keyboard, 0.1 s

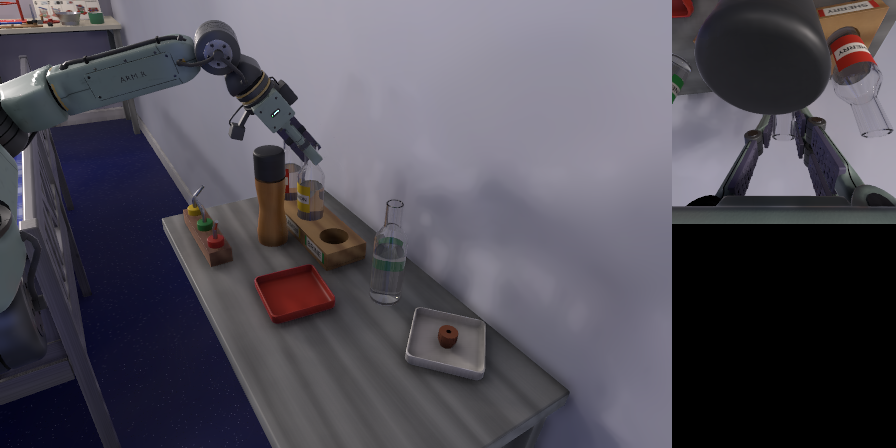R -39 328 799, 58 78 23, -37 0 93, 26. Base. Camera 1321, 2 52 85, 100 -3 0

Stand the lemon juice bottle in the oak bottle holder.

> f1 z20
